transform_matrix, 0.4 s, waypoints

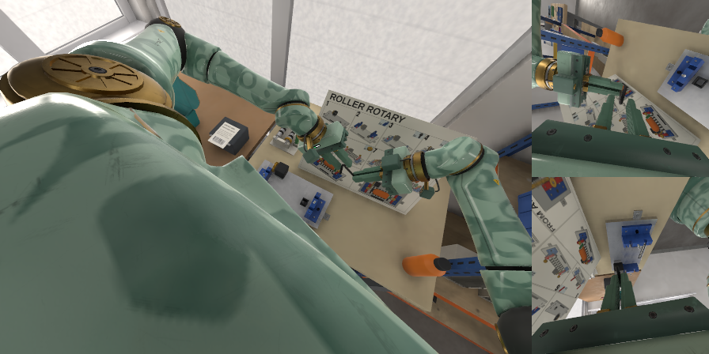R 430 76 190, -33 57 -75, -86 -50 0, 5. L 401 127 229, 38 -67 -64, -32 56 -77, 22. Base. Head 50 62. Camera 66 50 664, 30 36 -88, 77 -64 0
right matrix: 0.377 -0.865 -0.332 0.430 -0.654 -0.502 0.566 0.076 -0.656 0.004 -0.754 0.190; gripper: 0.005
left matrix: -0.868 -0.324 0.377 0.401 -0.497 0.556 -0.666 0.127 0.006 -0.765 -0.644 0.229; gripper: 0.022
base: 0.000 0.000 0.000
head: 0.876 1.082

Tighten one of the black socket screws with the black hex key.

right matrix: 0.376 -0.865 -0.333 0.430 -0.653 -0.502 0.567 0.075 -0.657 0.004 -0.754 0.190; gripper: 0.000
left matrix: -0.868 -0.328 0.373 0.415 -0.497 0.552 -0.670 0.103 0.014 -0.766 -0.642 0.205
